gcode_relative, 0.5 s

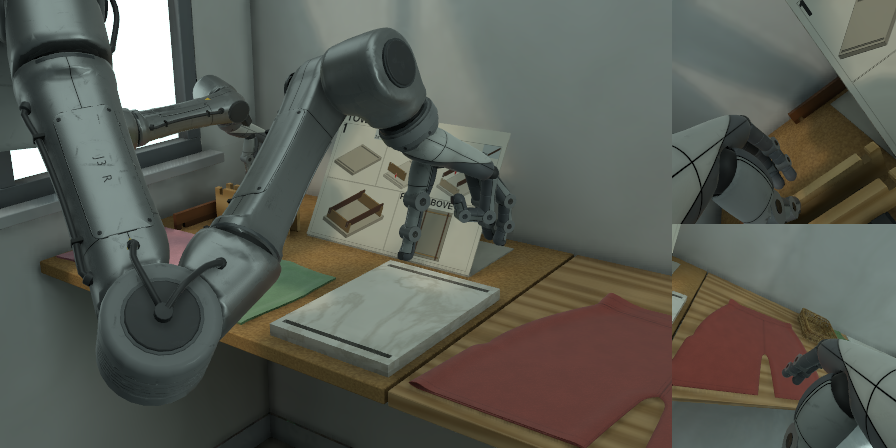R 472 -382 323, 0 0 -100, 100 0 0, 104, tips 9 -10 133, 26 112 135, 7 113 135, -11 44 72. L 584 649 119, 0 0 -100, -88 -47 0, 16, tips 16 -34 134, 25 -67 135, 7 -67 135, -11 -43 72. Base. Camera -22 -1187 672, 38 87 -33, 91 -40 -2

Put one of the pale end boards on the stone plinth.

T2 G91 G1 X3.6 Y-0.7 Z-36.0 A0.0 B0.0 C0.0 S16.6
